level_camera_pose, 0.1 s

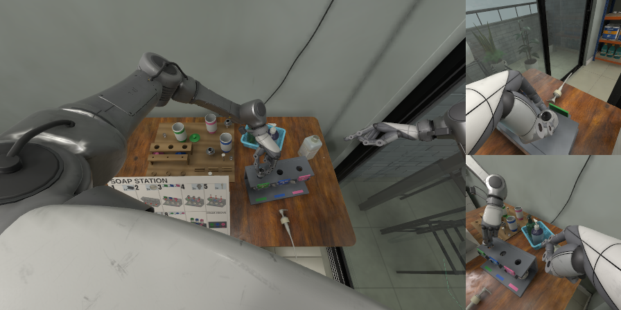R 451 546 355, -48 82 -32, -43 10 90, 0, tips 27 85 103, 30 114 134, 5 43 70, -11 40 63. L 116 668 344, -22 89 -39, -88 0 48, 12, tips 15 -30 134, 16 -68 135, 7 -48 67, -11 -47 60. Base. Head 22 58. Camera 846, 0 85 53, 100 0 0
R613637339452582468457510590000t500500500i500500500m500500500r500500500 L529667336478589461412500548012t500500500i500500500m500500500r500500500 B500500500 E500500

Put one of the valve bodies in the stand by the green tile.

Rt500500499i500504498r500500501 L529671336478590461412500548000t501485496i502514496m500500501
